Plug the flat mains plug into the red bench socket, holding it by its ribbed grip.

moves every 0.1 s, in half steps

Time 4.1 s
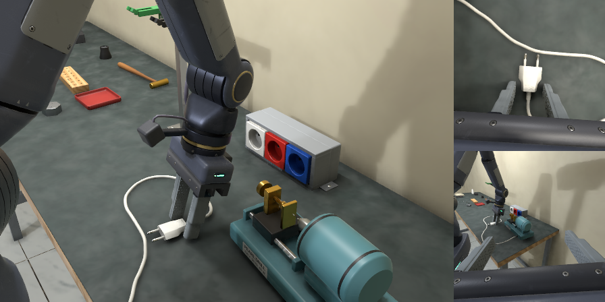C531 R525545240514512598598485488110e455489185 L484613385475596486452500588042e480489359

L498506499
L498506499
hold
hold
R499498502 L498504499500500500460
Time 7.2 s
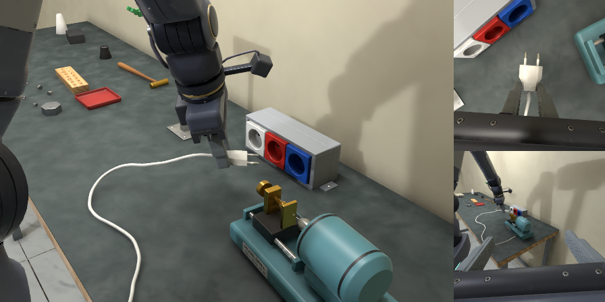C531 R525545240514512598598485488110e455489185 L500597409521596518504518402023e468480351

L523518530480420480500
L530524533480424483500
L534526535482438484500
L536526535490462490500
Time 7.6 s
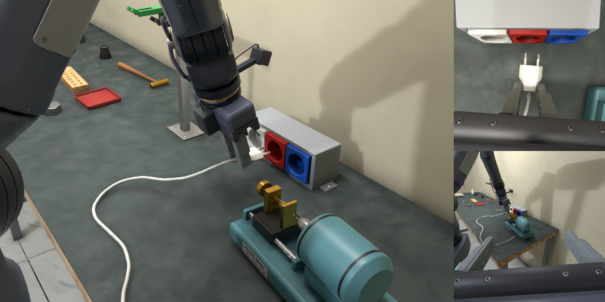C531 R525545240514512598598485488110e455489185 L507603416524596516554501416023e482488354

L533522530497488498500
L520512517
hold
L498498499501500498500
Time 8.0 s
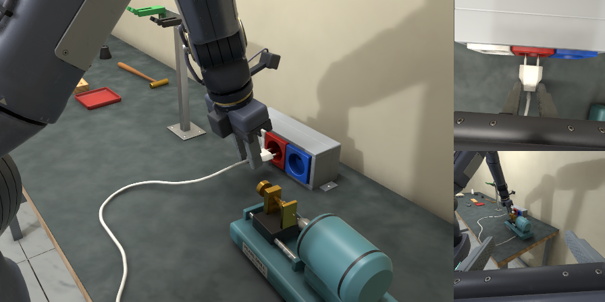C531 R525545240514512598598485488110e455489185 L511605419523596516556500417023e487493356

hold
hold
L505498504497498500500
L514498508497496500500
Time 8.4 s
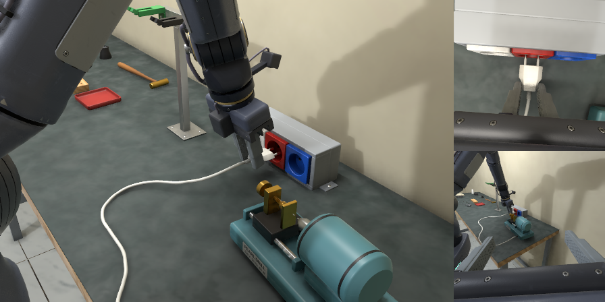C531 R525545240514512598598485488110e455489185 L512605420523596515557500418023e488493356

L514498511499496502500
L510498507
L510498507
L510498507
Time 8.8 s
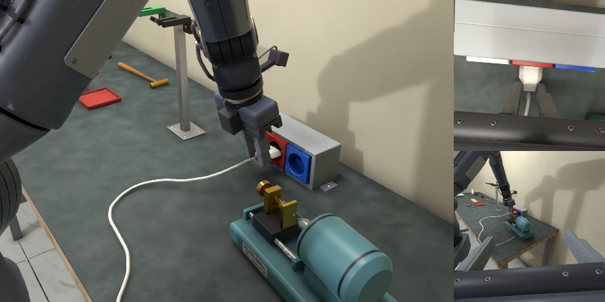C531 R525545240514512598598485488110e455489185 L515605422522596515558500418023e491495356

L511498508
L511498508501500498500
L510498507
hold
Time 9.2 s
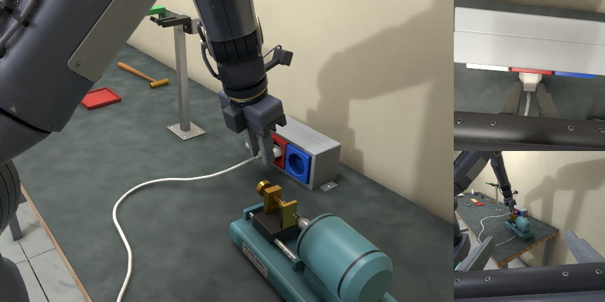C531 R525545240514512598598485488110e455489185 L516605423522596516558500418023e492497357

hold
L502498501
hold
L506498505
L513498510502500497500
L519498514504500495500
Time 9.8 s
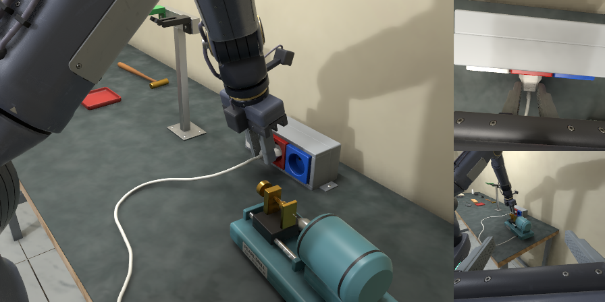C531 R525545240514512598598485488110e455489185 L517605423522596516558500418023e493497357

L522496517503500492500
L522496517
L514498511504500495500
L508496506502500497500
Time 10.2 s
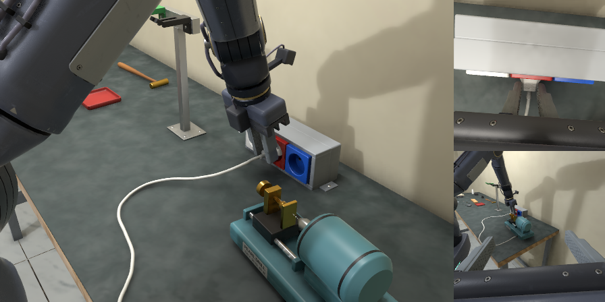C531 R525545240514512598598485488110e456490185 L518606424523596516558500418023e493498357

L502496501501500498500
L497496498
L494498495
L494498495498500499500
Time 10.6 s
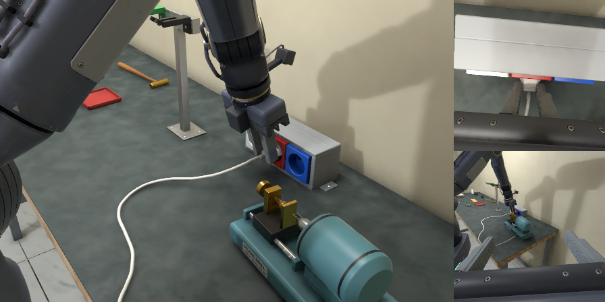C531 R525545240514512598598485488110e456490185 L518606424523596516558500418023e493497357

hold
hold
L495498496500500500527
L497498498
hold
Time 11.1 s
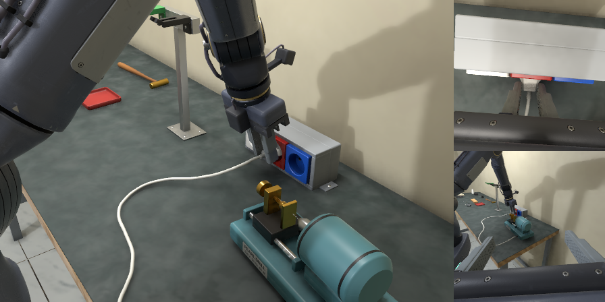C531 R525545240514512598598485488110e455489185 L518606424523596516558500418023e493497357

hold
hold
L498494499
L494478495
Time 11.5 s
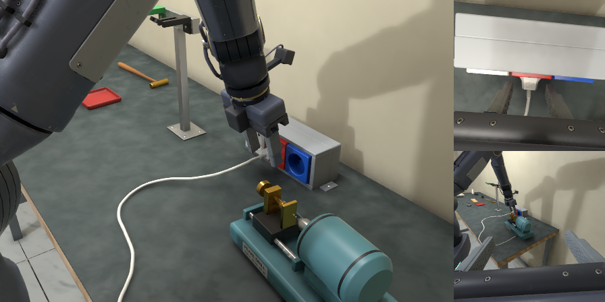C531 R525545240514512598598485488110e455489185 L518605424523596516558500418050e492497357

L487456490
L478436483
L470424477
L460420473
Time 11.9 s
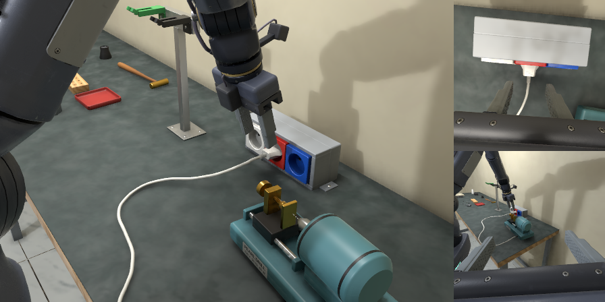C531 R525545240514512598598485488110e455489185 L514595421523596516558500418050e485488351

L456426469
L459444472
L467462478
L481480488
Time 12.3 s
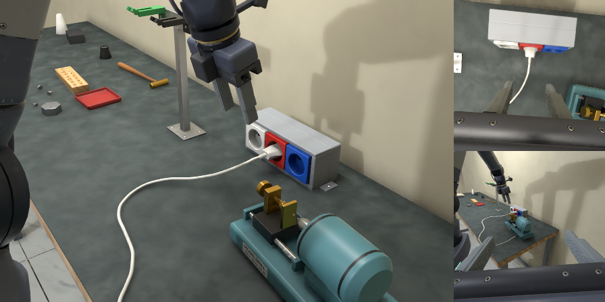C531 R525545240514512598598485488110e455490185 L505580415523596516558500418050e471479344

hold
hold
hold
hold
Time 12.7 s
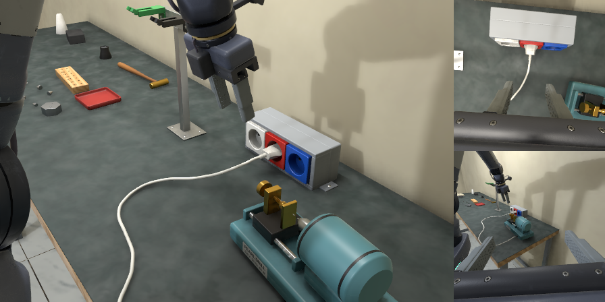C531 R525545240514512598598485488110e456490185 L504579414523596516558500418050e470479344

hold
hold
hold
hold
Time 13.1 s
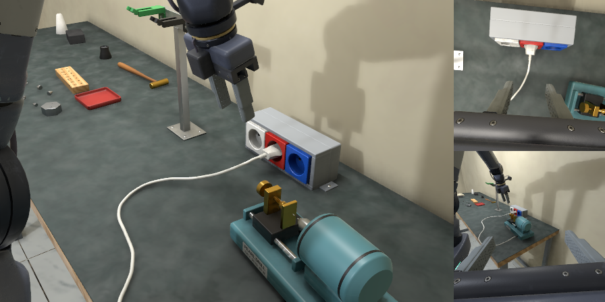C531 R525545240514512598598485488110e455489185 L504579414523596516558500418050e470479344

hold
hold
hold
hold
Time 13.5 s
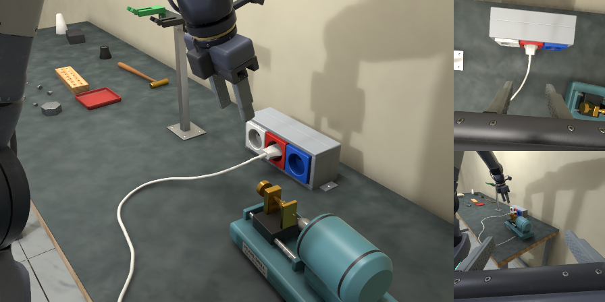C531 R525545240514512598598485488110e455489185 L504579414523596516558500418050e470479344

done
